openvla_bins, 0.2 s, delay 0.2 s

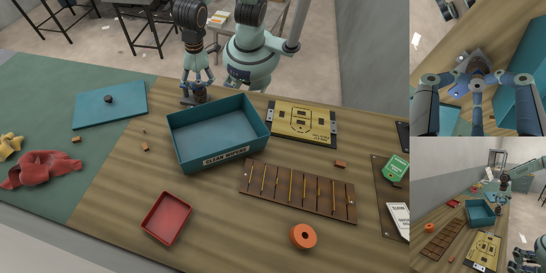R -23 -200 748, 7 54 84, 5 84 -54, 25, tips 0 -22 132, 18 10 132, -18 9 132. Base. Camera 619, -6 -54 -84

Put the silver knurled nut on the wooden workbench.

128 126 126 128 128 128 18 128 128 128 128 128 128 128 128 128 128 128 128
